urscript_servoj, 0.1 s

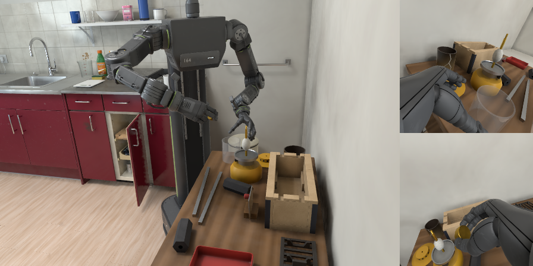R joints 74 41 -82 61 140 -53 -13, 619 -148 281, -34 71 -62, 90 43 0, 20, tips 14 24 104, 20 57 105, 5 57 105, -9 36 47, -18 35 43. L joints -14 28 -36 118 153 36 -66, 406 64 97, 41 -71 -57, -87 -49 -1, 81, tips 13 11 103, 17 -89 104, 3 -89 105, -10 -90 102, -23 -88 86. Torso joints 815. Base. Camera 1563 -507 624, -88 30 -37, 34 94 -5
servoj([1.2874, 0.7199, -1.4325, 1.0665, 2.4431, -0.9215, -0.2236]) # right
rq_move(191) # right
set_thumb([0.014, 0.024, 0.104]) # right
set_index([0.020, 0.057, 0.105]) # right
set_middle([0.005, 0.057, 0.105]) # right
set_ring([-0.009, 0.036, 0.047]) # right
set_little([-0.018, 0.035, 0.043]) # right
servoj([-0.2387, 0.4964, -0.6317, 2.0572, 2.6635, 0.6228, -1.1565]) # left
rq_move(0) # left
set_thumb([0.013, 0.011, 0.103]) # left
set_index([0.017, -0.089, 0.104]) # left
set_middle([0.003, -0.089, 0.105]) # left
set_ring([-0.010, -0.090, 0.102]) # left
set_little([-0.023, -0.088, 0.086]) # left
set_torso([0.815])
set_base([0.000, 0.000, 0.0000])

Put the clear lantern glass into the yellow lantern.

servoj([1.2874, 0.7194, -1.4323, 1.0651, 2.4435, -0.9223, -0.2241]) # right
rq_move(239) # right
set_thumb([0.016, 0.039, 0.099]) # right
set_index([0.018, 0.048, 0.103]) # right
set_middle([0.005, 0.050, 0.102]) # right
set_ring([-0.009, 0.037, 0.047]) # right
servoj([-0.1889, 0.4074, -0.6626, 1.9450, 2.6174, 0.5982, -1.1530]) # left
rq_move(1) # left
set_index([0.017, -0.088, 0.104]) # left
set_middle([0.003, -0.090, 0.105]) # left
set_base([0.000, 0.000, -0.0001])
